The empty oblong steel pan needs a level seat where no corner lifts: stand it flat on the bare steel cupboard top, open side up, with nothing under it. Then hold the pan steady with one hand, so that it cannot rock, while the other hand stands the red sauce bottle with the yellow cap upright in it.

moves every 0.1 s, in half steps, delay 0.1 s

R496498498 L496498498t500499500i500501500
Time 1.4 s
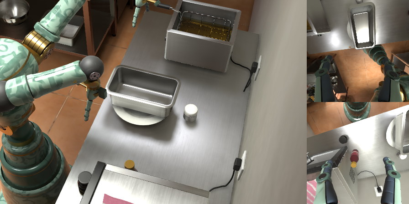C551 R468747443500600500546500589083t500451596i500549597e408716426 L500734535500600500453500412083t500550596i500451597e448720556

R499506498497504497500 L498508501498498501500t500490500i500512500
R504516499491508492500 L501522504496498501500t500488500e512522514
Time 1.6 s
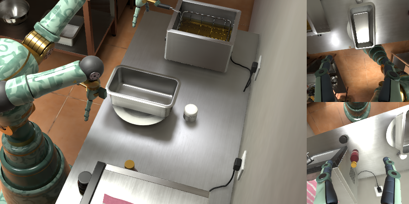C551 R468748443501600499547500588083t500450596i500549597e408716426 L500734535499600500454499411082t500547597i500454597e449721556

R513530497484516487500 L506544511491496502500t500489500i500511500e517540527
R520544496479522481500 L510564515487492506500t500492499i500510499e519554536
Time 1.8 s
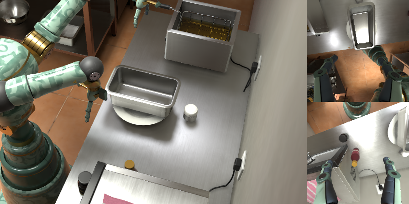C551 R470751443505600494552503585083t500450596i500549597e408716426 L501739536499600497455496411065t500538597i500462597e450725560

R526554494472528476500 L514580517482490507500t500494500i500509500e523570540
R528560493469532472500e514502517 L517590520481490508500t500495500i500504500e520576540
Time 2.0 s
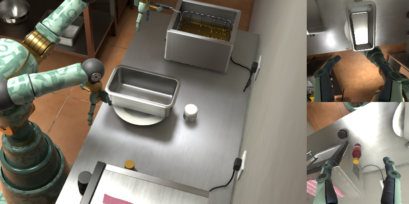C551 R473756442512598483561506579083t500450596i500549597e408715428 L503747537496599490458490410055t500534596i500468597e452732564

R528564493467534470500e524512519 L516596523481490508500t500495500i500504500
R529564491469534472500e533520524 L518598522480488507500t500495501i500516498
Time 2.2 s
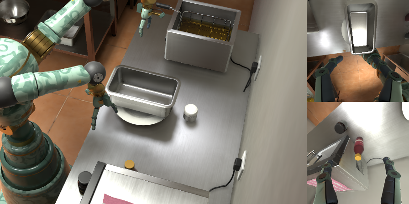C551 R477763441519593469571508570083t500450596i500549597e410716430 L505757540493598483462482409050t500531597i500470597e453739568

R530564493469534472500e541530528 L517598520480488507500t500500499i500502500
R532564494469534472500e550540529 L518598522480490507500t500499500
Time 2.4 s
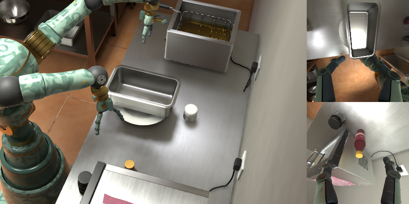C551 R480770440524587456580508560083t500450596i500549597e414719433 L508768542492596475467474409040t500529597i500478596e453745571

R532568492467534470500e556552529 L517598520482490507500
R532572489466534471500e560568531 L514598514482490507500e506548508
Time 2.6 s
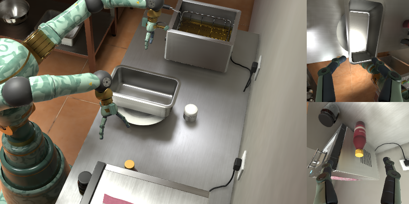C551 R483775440526581447586507551083t500450596i500549597e416721434 L509776544491595470470468410045t500529596i500474597e453748572

R530576483472528476500e557580518 L507594505487492506500
R525578474480520483500e547588497 L502586496491496502500
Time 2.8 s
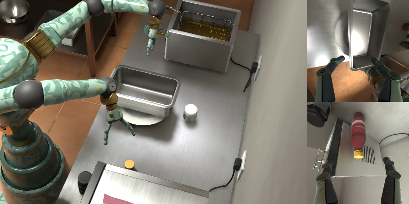C551 R488785438526569432592503538083t500450596i500549597e425732438 L511789545489592463475461411045t500528597i500472597e454755574

R516568469490512491500e533580483 L495568488
R507552474496506495500e517560480 L493550488
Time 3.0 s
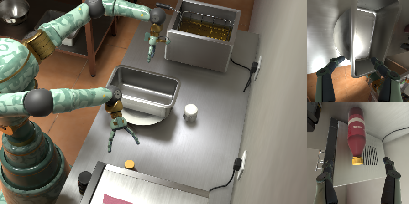C551 R490792435525565428594501534083t500450596i500549597e427736437 L511796544489591461475460412045t500528597i500472597e454756574

R502530483e510538487 L492528491500500500500
hold
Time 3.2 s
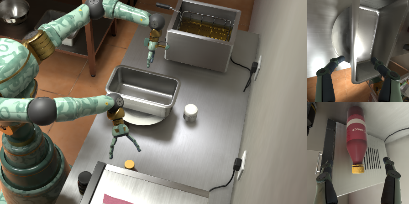C551 R491797433525564428594500533083t500450596i500549597e430744434 L511801543489591461475460412045t500528597i500472597e453758575

hold
R497498500
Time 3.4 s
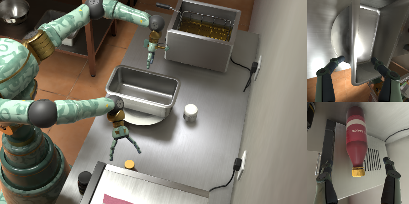C551 R491797432525564428594500533083t500450596i500549597e430744434 L511801543489591461475459412045t500528597i500472597e453758575

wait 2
L495494497
hold
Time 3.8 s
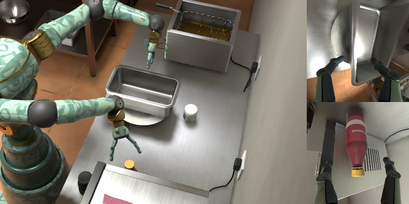C551 R491797432525564428594500533083t500450596i500549597e430744434 L511801543489591461475460412045t500528597i500472597e453758574

hold
hold
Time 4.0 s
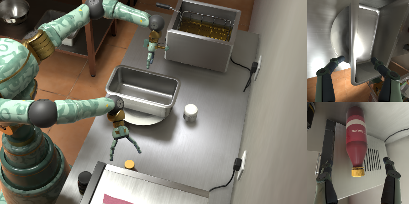C551 R491797432525564428594500533083t500450596i500549597e430744434 L511801543489591461475460412045t500528597i500472597e453758575

R501510489e504522492 L493514495500498500500t500495500i500505500
R504524476e503532485 L492532491
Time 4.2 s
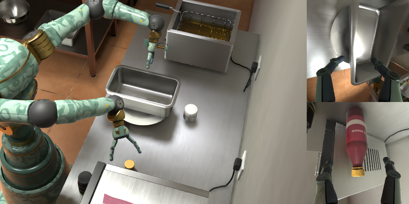C551 R491798432525564428594500533083t500450596i500549597e430746433 L510802542489591461475460412044t500527597i500473597e453758575

R506536464e506538485 L494550487t500495500i500505500
R510544458 L493560485498500501500t500495500i500505500
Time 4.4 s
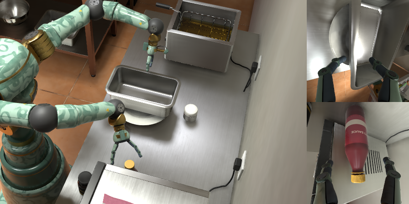C551 R492802428525564428594500533083t500450596i500549597e430749431 L510807541489591461476460412037t500524597i500476597e454759574

R509542461e503526497 L493558485t500496499i500506499e511522491
R507534468e502538490 L494548489t500484495i500523492
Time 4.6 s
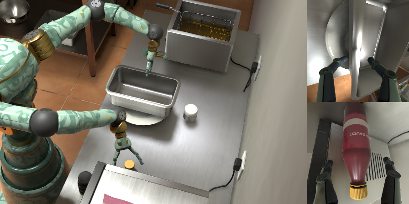C551 R494807424525564428594500533083t500450596i500549597e431752430 L510814539489591460476459412031t500521597i500479597e455761574

R505524478e501540486 L494536492t500494498i500508498e506512492
R502518480e500534490 L494524492t500502501i500496501
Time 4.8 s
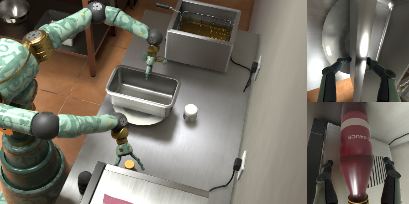C551 R495810421525564428594500533083t500450596i500549597e431757428 L510818539489591460476459412010t500512594i500491593e455763573

R500508487 L496512495
hold
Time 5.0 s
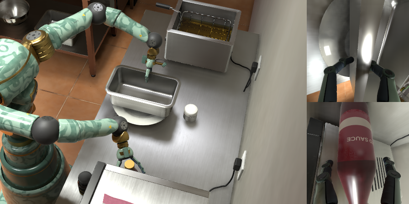C551 R495811420525564428594500533083t500450596i500549597e430758428 L509820538489591460476459412023t500518596i500484596e455763573

Li500497501
Lt500501500
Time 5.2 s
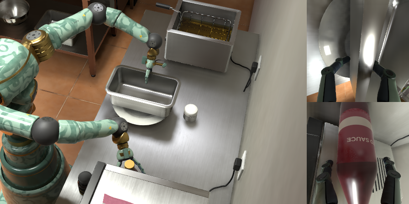C551 R495811420525564428594500533083t500450596i500549597e430758428 L509820538489591460476459412027t500519596i500481596e456763573

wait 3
R494496499
hold
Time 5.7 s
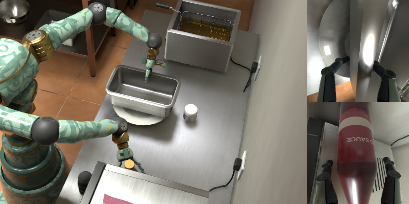C551 R495811420525564428594500533083t500450596i500549597e430758428 L510820538489591460476459412028t500520596i500481597e456763573

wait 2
R496500498t500508500i500488500
R496502495t500512500
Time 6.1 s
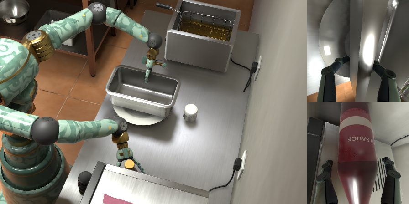C551 R495811420525564428594500533083t500451597i500549597e430758427 L510820538489591460476459412028t500520596i500481597e456763573

Rt500511500i500489500
Rt500509499i500490499
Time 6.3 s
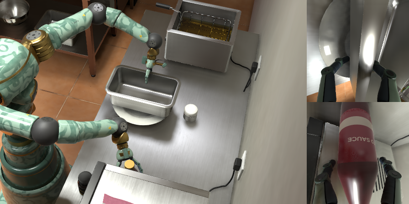C551 R495811419525564428594500533068t500460597i500538597e430758427 L509820538489591460476459412028t500520596i500481597e456763573

Rt500507500i500489500
Rt500506500i500489500
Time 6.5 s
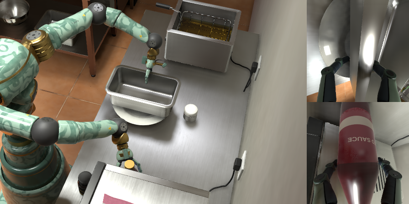C551 R495811419525564428594500533059t500464596i500534597e430758427 L510820538489591460476459412028t500520596i500481597e456763573

Rt500501501i500491500 Lt500495500i500505500
Rt500512501i500477497 L496500498
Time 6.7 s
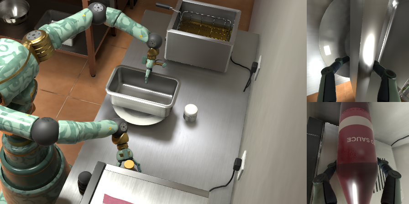C551 R495811419525564428594500533058t500464597i500533597e430758427 L509820538489591460476459412026t500519596i500482597e456763573

Rt500524498i500464490 L496502498t500495500i500505500
Rt500526497i500464489 Lt500495500i500505500
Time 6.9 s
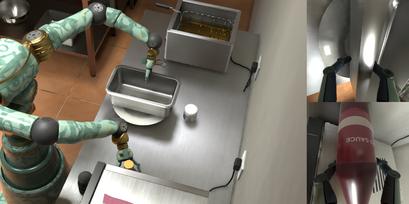C551 R495811419525564428594500533055t500465597i500531597e430758427 L509821538489591460476459412019t500515596i500485597e456763573

Rt500529494i500461485 Lt500495500i500505500
Lt500495500i500505500
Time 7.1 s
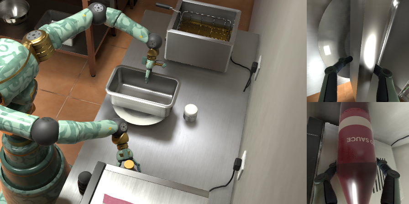C551 R495811419525564428594500533054t500466597i500531597e430758427 L509821538489591460476459412013t500512596i500488597e456763573

Lt500495500i500505500
Rt500526494 Lt500495500i500505500
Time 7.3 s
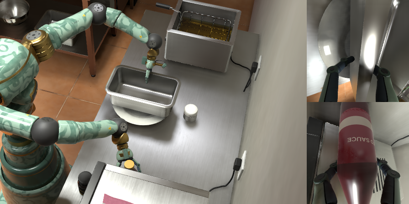C551 R495811419525564428594500533053t500467597i500531597e430758427 L509821538489591460476459412008t500509596i500490597e456763573

Lt500495500i500505500
Lt500495500i500501500
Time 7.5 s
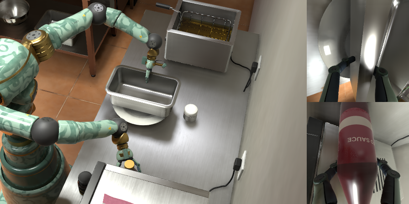C551 R495811419525564428594500533053t500467596i500531597e430758427 L509821538489591460476459412003t500506596i500492597e456763573

R497496500 Lt500497498i500507497
R497484500 Lt500485490i500524484
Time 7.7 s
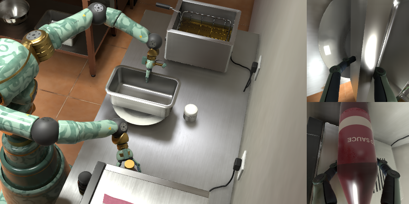C551 R495811419525564428594500533053t500467596i500531597e430758427 L509821538489591460476459412001t500504597i500492597e456763573

R497466500 Lt500476480i500535466
R496444498 Lt500473474i500536457
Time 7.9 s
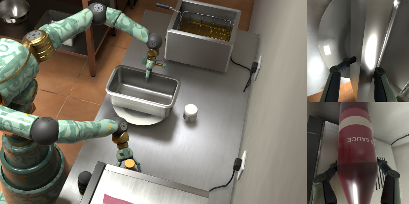C551 R495808420525564428594500533053t500467596i500531597e430757427 L510821538489591460476459412000t500503595i500494596e456763573

R494426499 Li500536458
R494414499 L497490500i500536459
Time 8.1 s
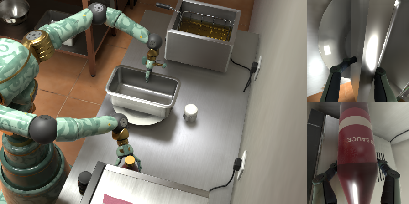C551 R495801420525564428594500533053t500467596i500531597e429752426 L509821538489591461476459412000t500503595i500494596e456763573

R495412504e491452508 L497484500
R494412515 L497476500
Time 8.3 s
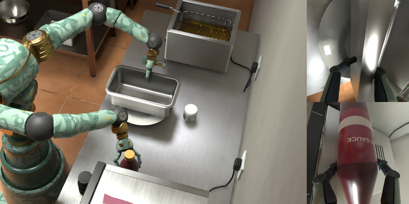C551 R495792420525564428594500533053t500467596i500531597e428747426 L510820538489591461476459412000t500503595i500494596e456763573

R495416528 L496472501
R493424542 L496468501497500500500
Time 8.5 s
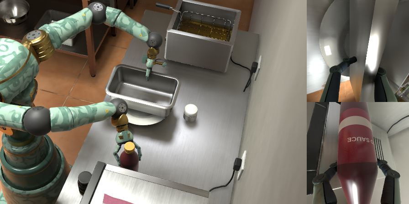C551 R495783423525564428594500533053t500467596i500531597e427742428 L510818538489591461476459412000t500503595i500494596e455762573

R492430553 L496464498
R490438557 L496464498
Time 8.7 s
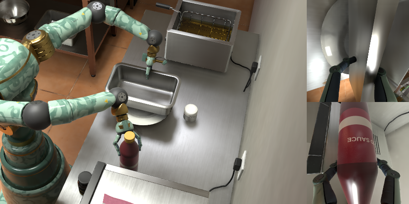C551 R494776428525564428594500533053t500467596i500531597e427739431 L510815538489591461476459412000t500503595i500493596e454762574

R491446555 L497464500496500501500
R492456543 L497470500
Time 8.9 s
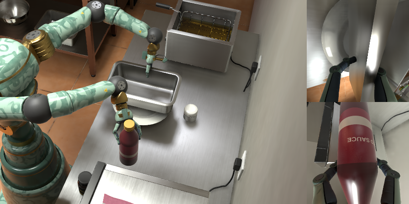C551 R494770434525564428594500533053t500467596i500531597e427737435 L510812538489591460476459412000t500503595i500493596e454761574

R494468531 L496478498
R494482515 L494486499
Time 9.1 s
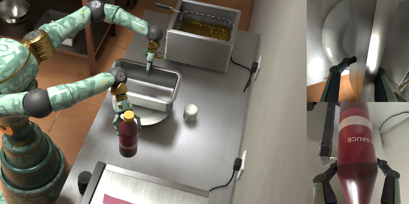C551 R494766438525564428594500533053t500467596i500531597e427735438 L510810538489591460476459412000t500503595i500493596e454761574

hold
hold
